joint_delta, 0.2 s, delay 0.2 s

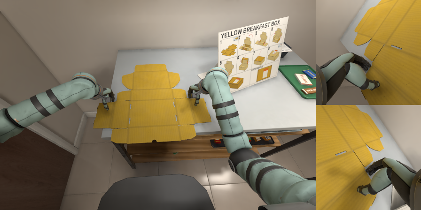R joints 28 14 -3 100 55 -116 42, 506 -209 878, -17 -3 -98, 96 20 -18, 44, tips 13 11 105, 18 68 106, 3 67 105. L joints 49 53 -53 102 71 -81 68, 507 198 878, -17 4 -99, -96 20 17, 44, tips 13 -11 105, 17 -68 106, 4 -67 105. Torso joints 284. Base. Camera 112 -5 1402, 58 -4 -81, -7 -100 1

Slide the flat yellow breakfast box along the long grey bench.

R424499492623571381583499t500500500i500498499m500500500 L465552488626521446586499t500500500i501503499m500500500 B500500500
